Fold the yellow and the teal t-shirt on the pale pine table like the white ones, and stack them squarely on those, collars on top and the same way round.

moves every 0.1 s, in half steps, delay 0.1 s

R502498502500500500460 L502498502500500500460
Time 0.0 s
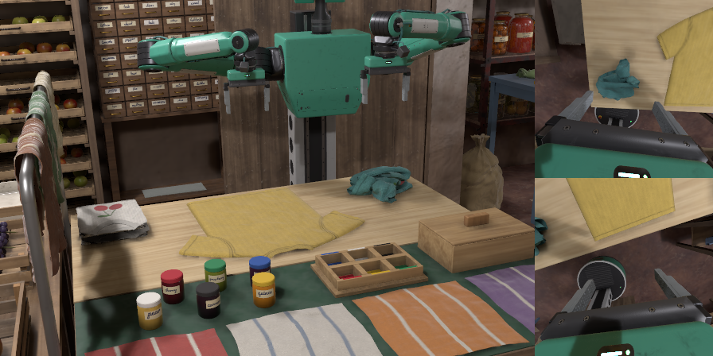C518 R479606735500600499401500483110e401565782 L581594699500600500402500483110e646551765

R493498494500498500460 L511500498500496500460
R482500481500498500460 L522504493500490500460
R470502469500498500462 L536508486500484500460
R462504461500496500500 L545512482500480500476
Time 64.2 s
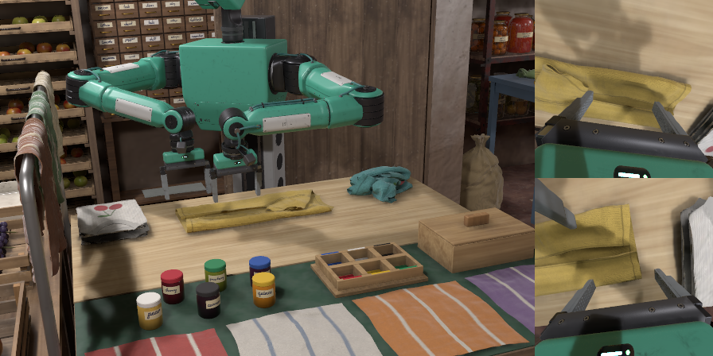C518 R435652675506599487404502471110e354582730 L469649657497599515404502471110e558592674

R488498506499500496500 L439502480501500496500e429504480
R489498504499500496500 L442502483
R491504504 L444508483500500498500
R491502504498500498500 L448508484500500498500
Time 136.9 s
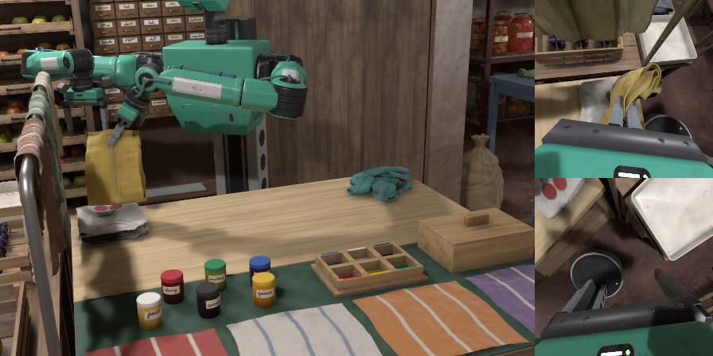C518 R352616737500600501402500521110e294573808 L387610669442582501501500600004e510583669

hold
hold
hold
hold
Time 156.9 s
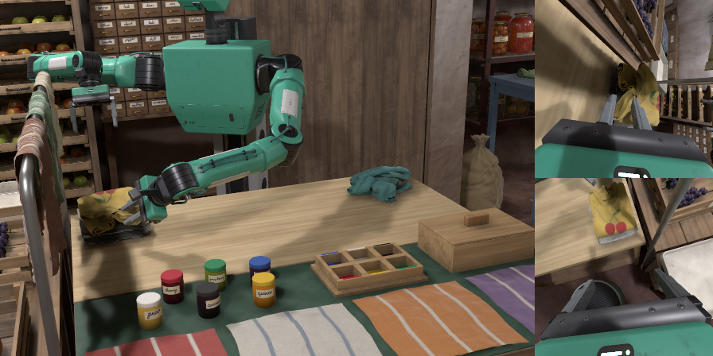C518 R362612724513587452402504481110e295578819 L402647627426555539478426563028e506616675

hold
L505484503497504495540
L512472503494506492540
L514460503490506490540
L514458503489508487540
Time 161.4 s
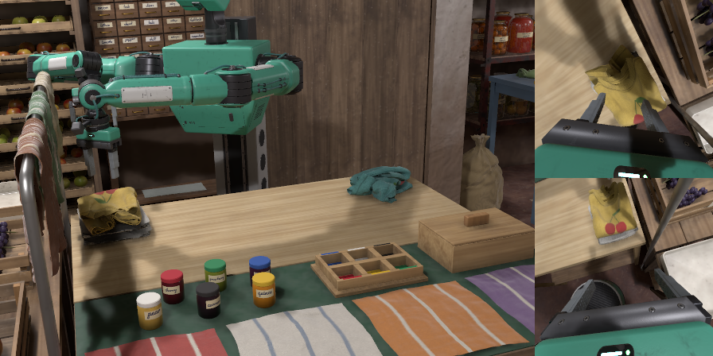C518 R362612724513587452402504481110e295579819 L386627646500600500407500536066e474576678

R504496501 L507516487500464500500
L507516489500464500500
L507514489500464500500
L507514487498464500500
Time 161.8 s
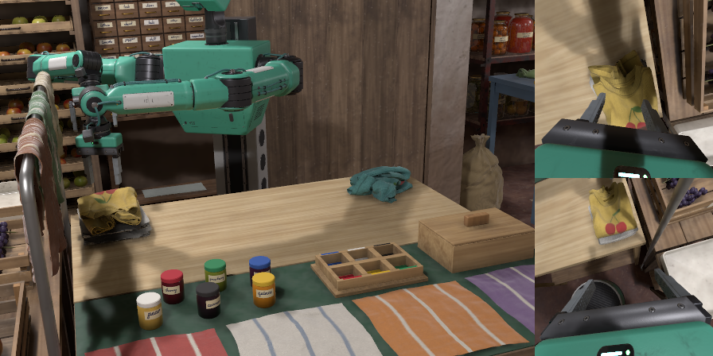C518 R362612724513587452402504481110e294578819 L387630643501600501401500514066e473578678

L507516489498466502500
L506520491500468502500
L508522494500470500500e493506503
Re500496500 L505524495500472500500e493508503
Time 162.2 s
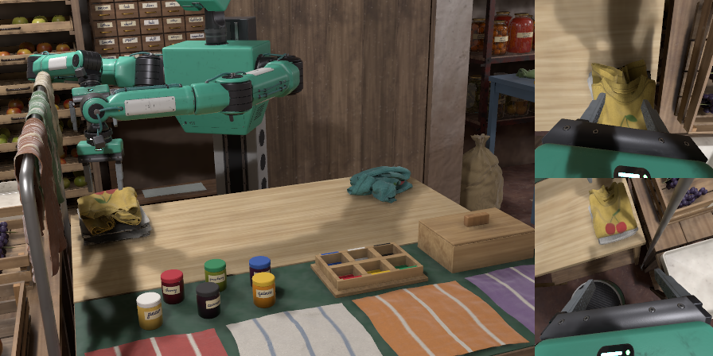C518 R362612724513587452402504481110e295579819 L388635640500600500401501486066e474581677

L505526497500474500500
L505536497500480500500
L504552499500486500500
L502560500500490502500
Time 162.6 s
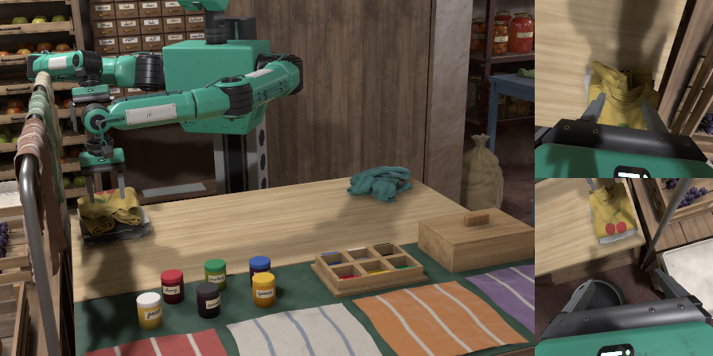C518 R362612724513587452402504481110e295578819 L389643639501600501404501471066e473585677

L502560500500492502500
L504538501
L504512501498498500500
hold
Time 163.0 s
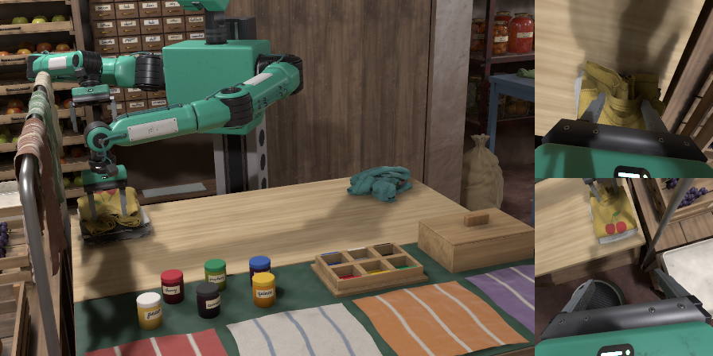C518 R362612724513587452402504481110e295578819 L389652639500600500405500467066e473590678

L503498503500500500500
L502498502
hold
hold
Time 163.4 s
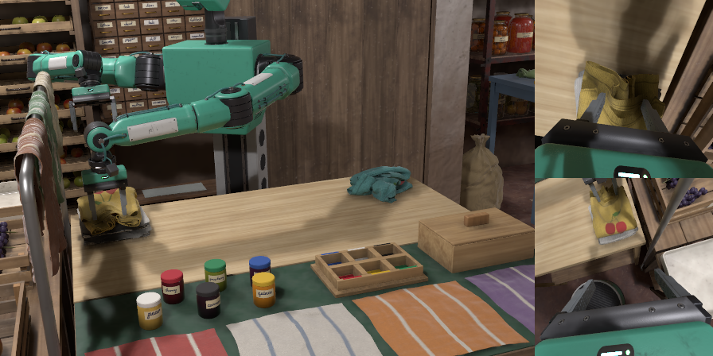C518 R362612724513587452402504481110e295578819 L389652639500600500405500467066e473590678

hold
hold
L504500501
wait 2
L502500502
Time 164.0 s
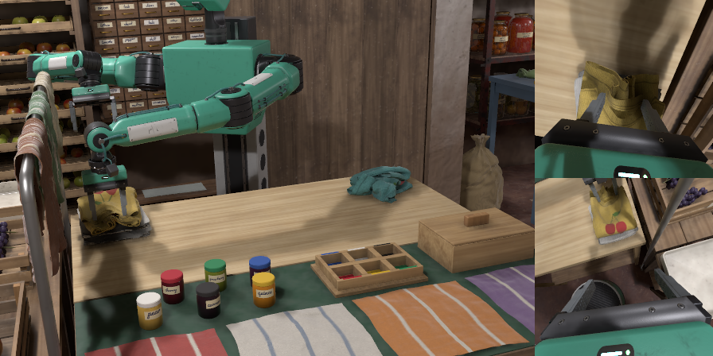C518 R362612724513587452402504481110e295578819 L389652639500600500405500467066e473590678

hold
hold
L504500501
hold
hold
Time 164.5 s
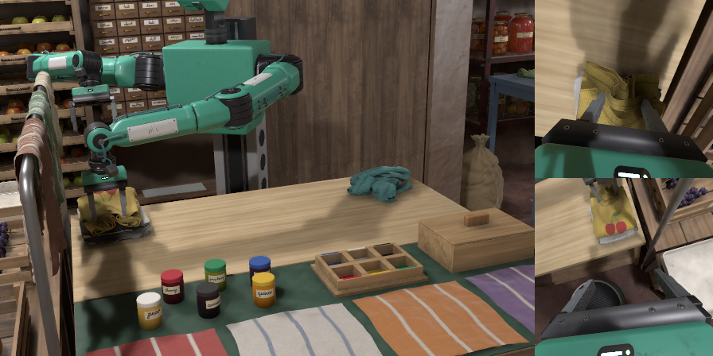C518 R362612724513587452402504481110e295578819 L389653639500600500405500467066e473590678

hold
L502500502
hold
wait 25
L505498497500500500528
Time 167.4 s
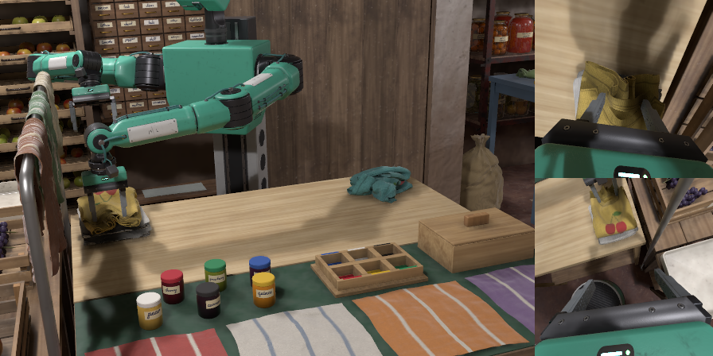C518 R362612724513587452402504481110e295578819 L389653639500600500405500467066e473591678

L508498494
L510498494
L510498494
L510498494
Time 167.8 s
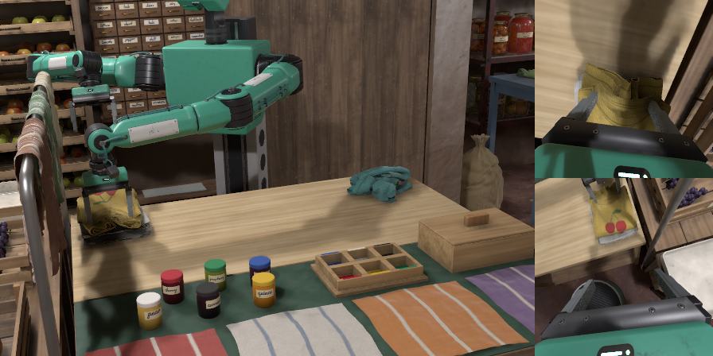C518 R362612724513587452402504481110e295578819 L390653638500600500405501468094e473591678

L508498494
hold
L504498499
hold
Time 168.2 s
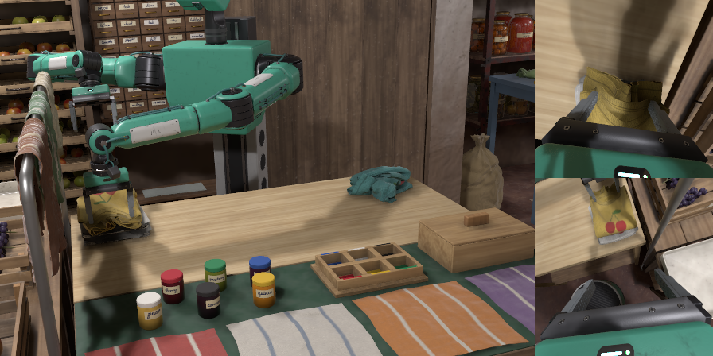C518 R362612724513587452402504481110e295578819 L391653637500600500405501467094e474591677

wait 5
L502488502
L502476502
L502460502
L504450501
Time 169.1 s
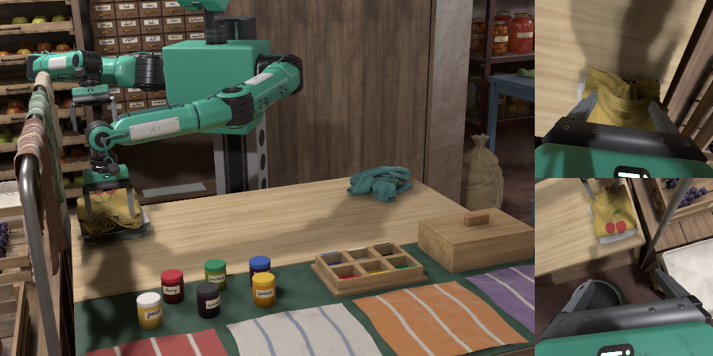C518 R362612724513587452402504481110e295578819 L390649637500600500405500467094e474589677

L504438501
L503430503500500502500
L503424505e500460500
L505422503e495456503
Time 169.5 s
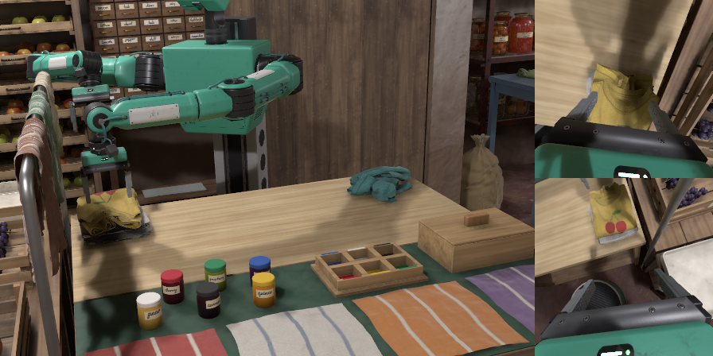C518 R362612724513587452402504481110e295578819 L391637637500600500405500468094e475584677

Re500502498 L505422503e493456505
L505430503
L505432505
L507446506
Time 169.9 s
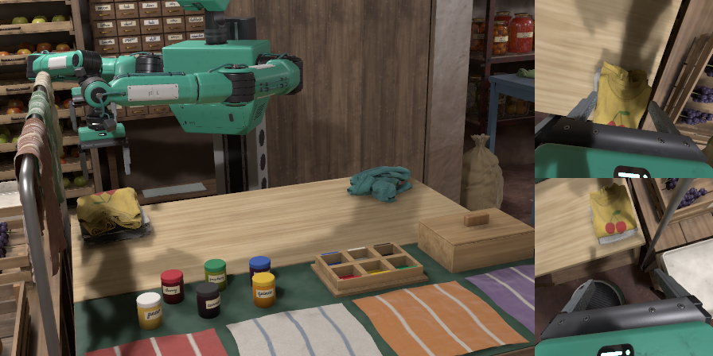C518 R362612724513587452402504481110e295578819 L391620637500600500405500468094e476573677

L505456503
L503468503
L503484503
hold
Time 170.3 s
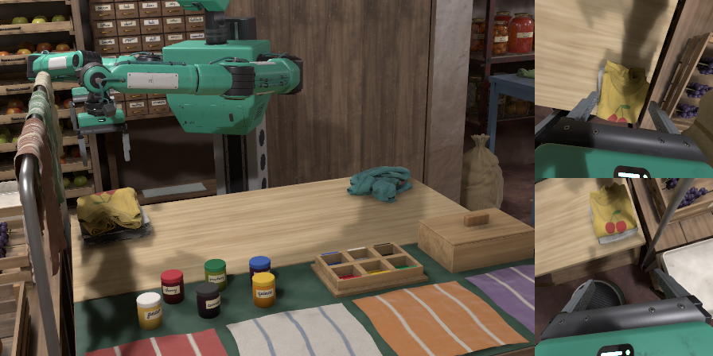C518 R362612724513587452402504481110e295578819 L392613638500600500405500468094e475570678

L504498501
hold
B500501501
B497506508
B492516521
